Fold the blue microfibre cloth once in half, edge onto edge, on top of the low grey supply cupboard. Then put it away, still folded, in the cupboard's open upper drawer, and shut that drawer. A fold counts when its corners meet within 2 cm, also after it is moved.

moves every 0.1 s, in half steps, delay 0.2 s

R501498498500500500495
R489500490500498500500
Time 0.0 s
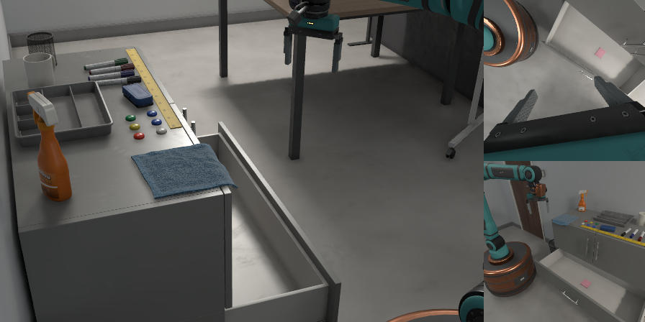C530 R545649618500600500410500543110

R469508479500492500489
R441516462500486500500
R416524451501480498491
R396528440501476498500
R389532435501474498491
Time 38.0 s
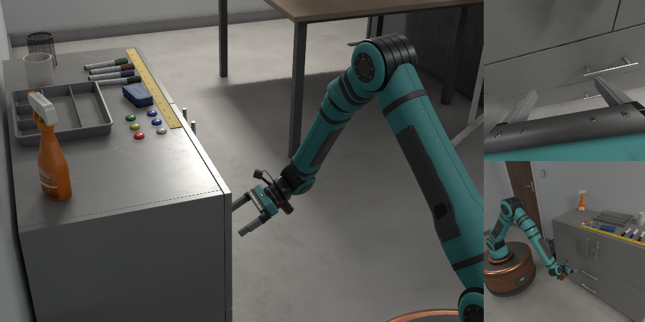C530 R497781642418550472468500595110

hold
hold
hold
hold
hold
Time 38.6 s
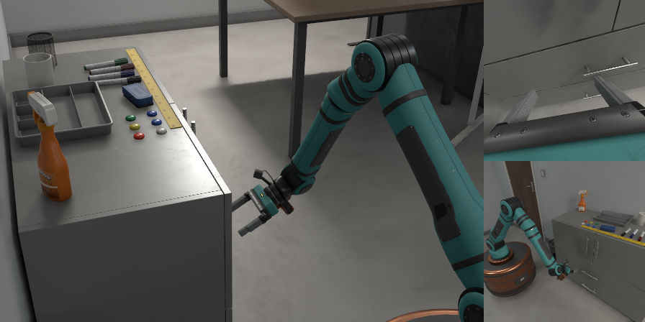C530 R497781642418550472468500595110

done
